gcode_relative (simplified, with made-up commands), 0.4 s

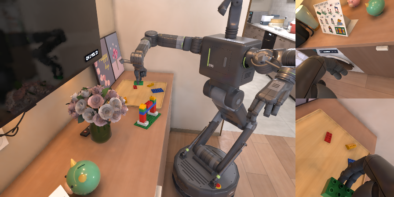R 399 -374 187, 0 0 -100, -64 -77 0, 25, tips 15 26 124, 25 65 126, 6 66 125, -10 43 56, -22 42 51. L 359 418 327, 0 -1 -100, -100 0 0, 77, tips 15 0 124, 24 -93 126, 6 -93 125, -10 -40 66, -21 -39 60. Base. Camera 983 671 692, -47 -75 -47, -84 54 0

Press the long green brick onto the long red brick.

T1 G91 G1 X11.4 Y47.2 Z1.8 A0.1 B-0.3 C16.0 S10.9
T2 G91 G1 X0.5 Y0.5 Z-0.4 A0.0 B0.0 C0.0 S77.2
